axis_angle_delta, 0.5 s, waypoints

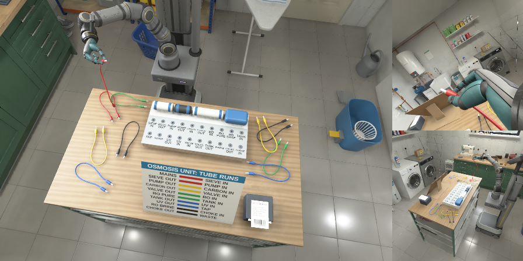R 522 -146 429, 42 88 -21, 90 -43 0, 2, tips 14 29 104, 13 50 105, 5 38 53. Base. Camera 1160 323 1191, -45 -5 -89, -15 99 2

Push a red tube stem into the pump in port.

position: 0.2 0.3 0.0; rotation: -0.90 0.42 0.04 0.1; gripper: 0.0; thumb: 0.1 1.0 -0.3; index: 0.2 -1.1 -0.4; middle: 0.0 -0.1 0.1
base: 5.6 11.4 0.1
